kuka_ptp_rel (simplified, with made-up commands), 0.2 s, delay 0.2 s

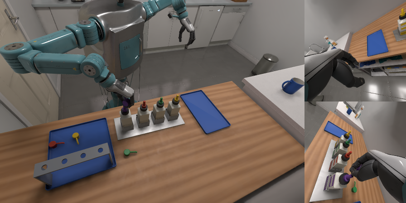R joints 98 94 -86 125 87 -57 9, 419 -367 201, 2 0 -100, 92 40 2, 0, tips 16 50 120, 24 54 125, 5 48 123. L joints 143 66 -115 140 80 -76 73, 401 238 278, 0 0 -100, -100 1 0, 46, tips 15 -16 124, 23 -77 125, 6 -77 126. Torso joints 310. Base. Camera 719 -676 710, -32 59 -75, 82 57 10

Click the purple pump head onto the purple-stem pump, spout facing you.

R: PTP_REL {A1 -1.15, A2 0.00, A3 -0.88, A4 -0.29, A5 -1.01, A6 1.74, A7 -0.12}
R: SET_thumb({thumb_x 0.0, thumb_y 5.3, thumb_z -3.7})
R: SET_index({index_x -1.6, index_y -3.5, index_z -2.1})
R: SET_middle({middle_x -1.1, middle_y -3.0, middle_z -3.1})
L: PTP_REL {A1 0.01, A2 -0.19, A3 0.04, A4 -0.01, A5 0.04, A6 -0.03, A7 0.14}
L: GRIP(45.2)
